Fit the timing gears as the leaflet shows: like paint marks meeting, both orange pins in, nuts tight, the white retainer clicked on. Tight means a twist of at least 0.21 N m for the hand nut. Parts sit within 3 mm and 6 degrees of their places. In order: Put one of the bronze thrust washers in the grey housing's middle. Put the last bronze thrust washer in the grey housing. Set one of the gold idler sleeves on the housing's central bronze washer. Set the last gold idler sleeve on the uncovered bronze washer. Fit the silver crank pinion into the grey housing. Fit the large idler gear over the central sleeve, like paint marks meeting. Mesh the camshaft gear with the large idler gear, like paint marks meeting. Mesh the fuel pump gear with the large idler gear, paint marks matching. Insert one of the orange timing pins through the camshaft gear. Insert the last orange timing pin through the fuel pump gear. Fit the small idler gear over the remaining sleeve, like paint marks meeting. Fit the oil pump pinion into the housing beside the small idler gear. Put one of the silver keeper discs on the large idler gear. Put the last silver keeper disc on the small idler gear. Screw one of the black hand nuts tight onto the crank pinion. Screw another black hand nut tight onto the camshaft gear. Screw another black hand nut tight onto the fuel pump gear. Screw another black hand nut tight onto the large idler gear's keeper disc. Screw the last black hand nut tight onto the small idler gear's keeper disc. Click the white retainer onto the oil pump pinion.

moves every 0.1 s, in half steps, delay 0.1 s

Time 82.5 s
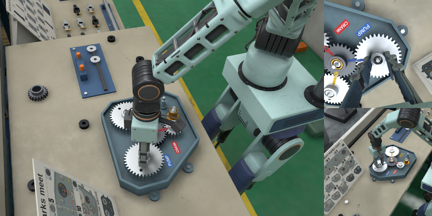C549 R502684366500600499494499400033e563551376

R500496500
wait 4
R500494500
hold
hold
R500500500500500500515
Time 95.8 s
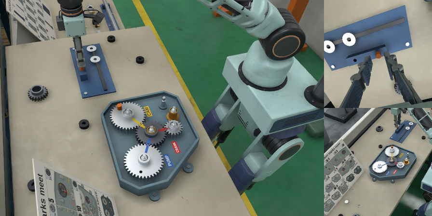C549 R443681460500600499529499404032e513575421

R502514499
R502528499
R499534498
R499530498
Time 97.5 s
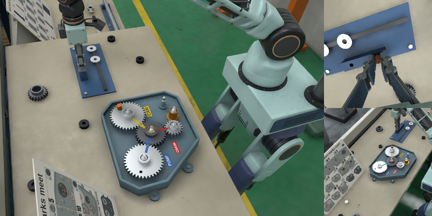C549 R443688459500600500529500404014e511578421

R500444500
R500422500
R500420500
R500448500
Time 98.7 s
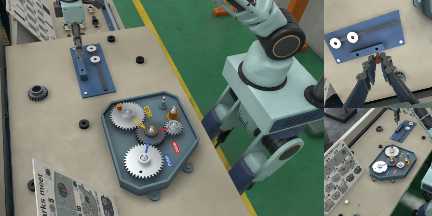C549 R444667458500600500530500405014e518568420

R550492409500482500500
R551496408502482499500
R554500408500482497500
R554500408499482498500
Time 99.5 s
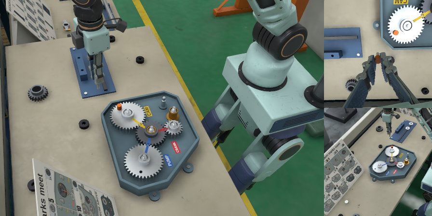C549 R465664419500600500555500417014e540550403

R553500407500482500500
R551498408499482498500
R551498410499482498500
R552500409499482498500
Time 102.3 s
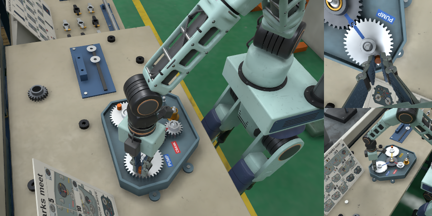C549 R500685356500600499586499450014e555552381

R500500500500500500510
hold
R500500500
hold
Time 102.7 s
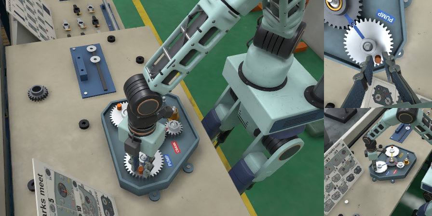C549 R500685356500600499586499450024e555551381

hold
R500476500
R495450504500498500532
R475436521502490499500
R452442540502480499500
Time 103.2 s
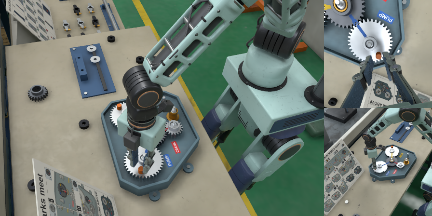C549 R499678357500600499587499451031e558549384

R431464555502472499500
R424490566503466498500e458512514
R421502568504462499500
R420504566504462499500
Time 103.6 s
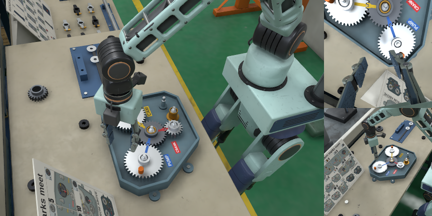C549 R485671370501600501596499472056e552548389

R419504569503464500500
R421504568503464500500
R421502568503462500500
R420502566503462500500
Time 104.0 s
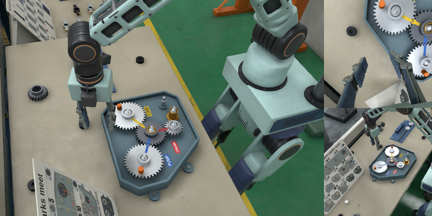C549 R467672385501600504600499500056e540554394

R420504566502464503500
R421504568502464503500
R423502567502464503500e454534529
R421502568502464503500e454538532
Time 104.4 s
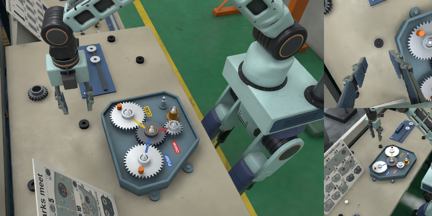C549 R450672400499600506596499528056e529560401

R421502568502462503500e453540537
R421502568502462503500
R421504568502464503500
R419504569501464504500
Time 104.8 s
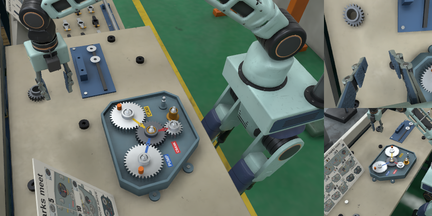C549 R433673416496600507584499554056e518570409

R419506569501464504500
R423512567501462504500
R433536557502462503500
R446558547502466503500
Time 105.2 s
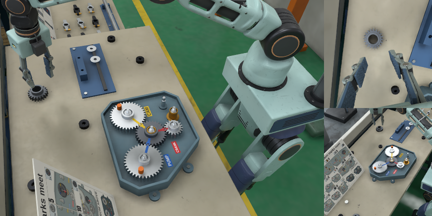C549 R416675431493600507565500576056e508585421

R467564526501474504500
R485554511501484504500
R496528501
R499510498500498503500
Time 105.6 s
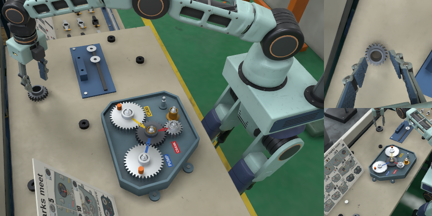C549 R410687436491599506552500586056e502599426

hold
hold
R496512495
R495526494
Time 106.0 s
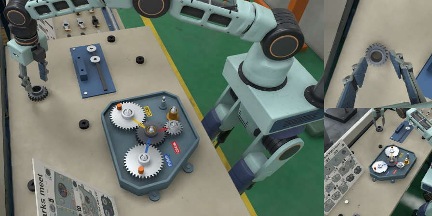C549 R410688436489599506551500586056e503599426

R496532495
R499526498
R500516500
hold
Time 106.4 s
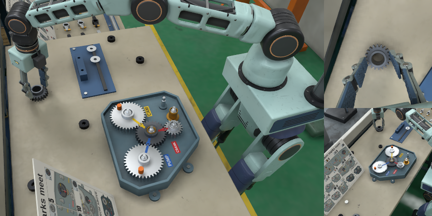C549 R409694435490599506551500586056e502603426

hold
hold
R500500500500500500470
hold
hold
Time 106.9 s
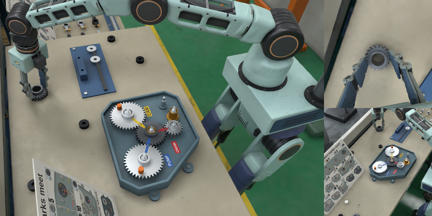C549 R409694435489599506551500586050e501603426

hold
hold
hold
hold
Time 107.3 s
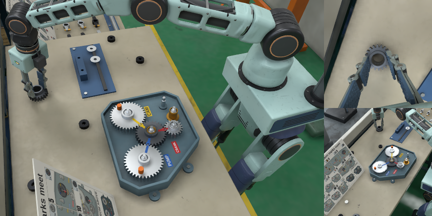C549 R409694435489599506551501586039e501603426

hold
R500474500
R500446500
R499418498
R500412500
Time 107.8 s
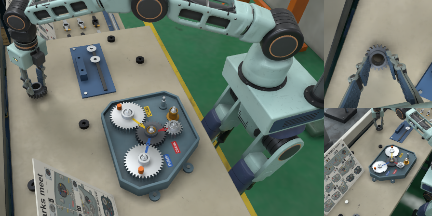C549 R409689435490599506551500586039e502600426

R500440500
hold
hold
hold
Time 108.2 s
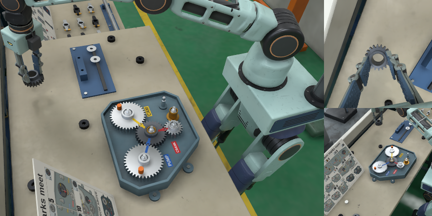C549 R409677435489599506551500586039e503596426

R506474498500506500500
R516454495500512500500
R542454489500522500500e529422476
R567470486502532499500
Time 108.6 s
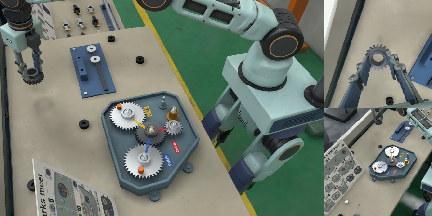C549 R411672435490599506555500583039e505592426

R581484485502536499500
R587492483502536499500
R587496483500536497500
R584498483500536497500
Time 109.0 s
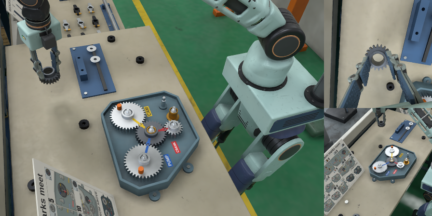C549 R427669431491599509575501566039e516571418

R581498482500536497500
R583498481499536498500
R586496482500538500500
R586496482500538497500
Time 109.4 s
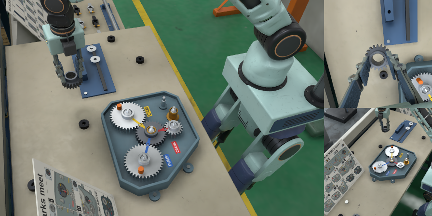C549 R445669427494599510590501543039e527559413

R583498481500536497500
R584500483500536497500e548470477
R584498483500536497500e549472479
R581496482500536497500e548472484
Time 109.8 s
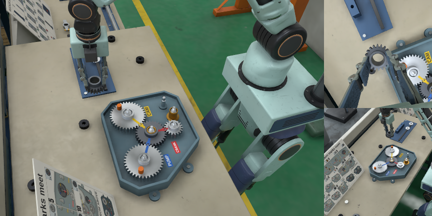C549 R464669423497599512599501516039e538550408

R583496484502536499500
R583498484500536500500
R584498483499536498500
R581498482500536497500
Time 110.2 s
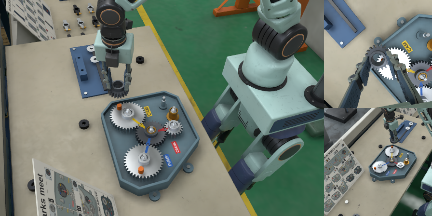C549 R482669419500599512599501488039e549544406

R581496482500536497500
R583498481500536500500
R583498484500536500500
R583498484500536497500
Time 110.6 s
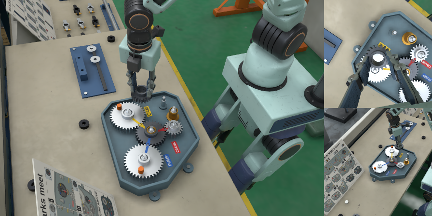C549 R500669414504599511592501461039e561539408

R581498482500536497500
R580500484499536498500
R563508488499528498500
R540516493500518500500
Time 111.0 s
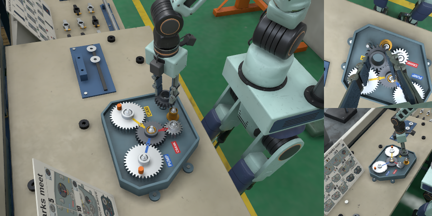C549 R518669411507599509578500438039e572535413

R519514496
hold
R500498500499500498500
hold
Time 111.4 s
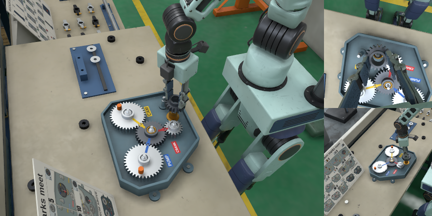C549 R524672410507599509573500432039e573534413

hold
R498510501
R498522501501502502500
R498526501
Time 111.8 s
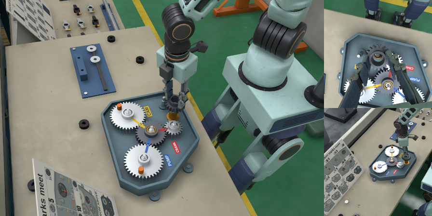C549 R524673410508599508573500431039e572535412

R500522500498500501500
R501522502
R500522500
R500522500
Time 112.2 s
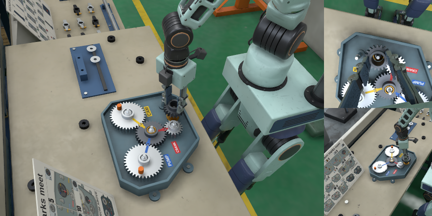C549 R523678410507599508572500431039e567536409

R500522500
R500522500
R500520500
R500512500e488508484
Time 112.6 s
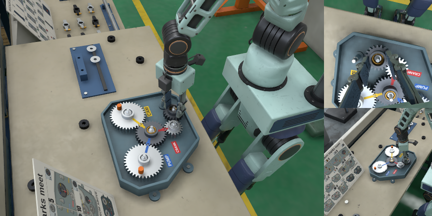C549 R523684410507599508572500431039e562539405

Re497504490
hold
hold
R500500500500500500515
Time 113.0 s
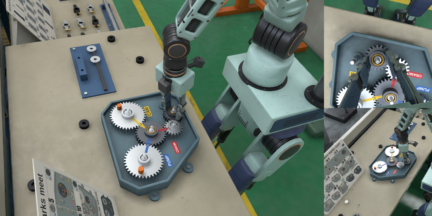C549 R523686410507599508572500431039e561539403

R500500500500500500510
hold
hold
hold
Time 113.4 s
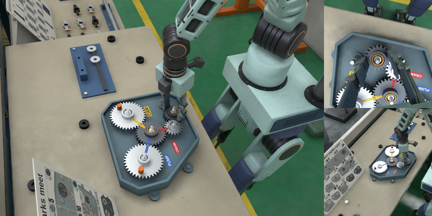C549 R523686410507599508572500431049e561539403

hold
R500476500
R501452494500500500495
R505438474
R511438447
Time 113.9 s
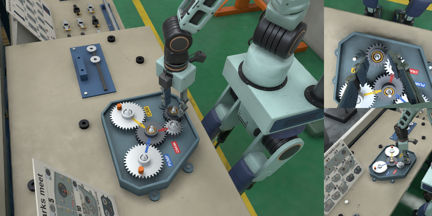C549 R524679409507599507572500431044e566537406

R518460420500500500500
R521486403498500501500
R522502395498500501500
R523502393
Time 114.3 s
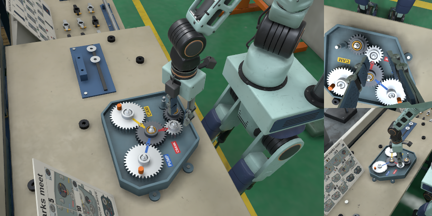C549 R527672391506600507572501431044e574535409

R525502395496500501500
R523504396
R523504396496500501500
R523502393
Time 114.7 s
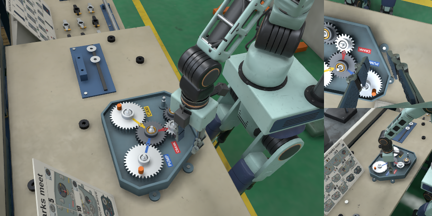C549 R532672368505600506572501431044e575537400

R523502396497500502500
R523502396e512522449
R523502396496500501500
R523502396496500501500
